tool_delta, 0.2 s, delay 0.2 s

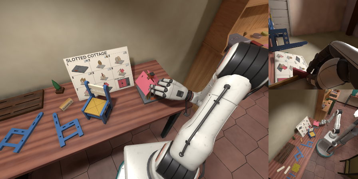R 118 578 478, -72 32 62, -63 -68 -38, 1, tips 22 56 177, 33 78 178, 9 78 178, -14 57 86, -30 57 78. Base. Camera 726, 0 78 63, 100 0 0

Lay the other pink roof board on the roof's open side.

R501500500499497501499t502516495i498493498m499491496r500501495l500501496 B500500500
